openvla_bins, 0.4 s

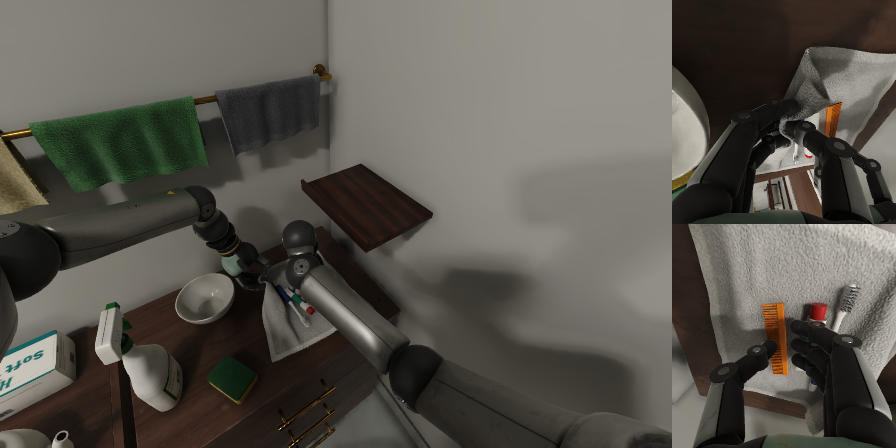R -69 183 779, 5 66 75, -64 60 -48, 15, tips 0 -17 145, 23 16 146, 0 16 147, -23 15 147. L -218 162 789, 30 69 66, 80 -56 22, 2, tips 0 11 144, 23 6 143, 0 -9 147, -23 2 144. Base. Head -8 42. Camera 706, 0 -74 -67

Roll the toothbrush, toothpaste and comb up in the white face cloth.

107 132 119 131 139 133 31 128 128 128 128 128 128 128 128 128 128 128 128 128 128 128 128 128 128 0 128 128 128 128 128 128 128 128 128 128 128 128 128 128 128 128 128
